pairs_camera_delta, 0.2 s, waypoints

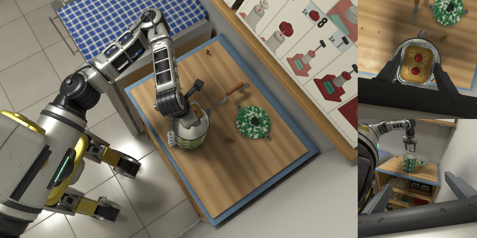R -359 397 650, 72 -60 35, 68 48 -56, 110. L 39 -16 889, 30 12 95, 53 80 -27, 69. Base. Camera 1055, 0 -32 -95

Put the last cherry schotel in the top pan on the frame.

R: position x=+0 y=+0 z=+0 | L: position x=+0 y=+5 z=-1 rotation rx=-0.2 ry=-0.3 rz=-0.3 grip=-6 | base forward=+0 left=+0 turn_left=+0.0
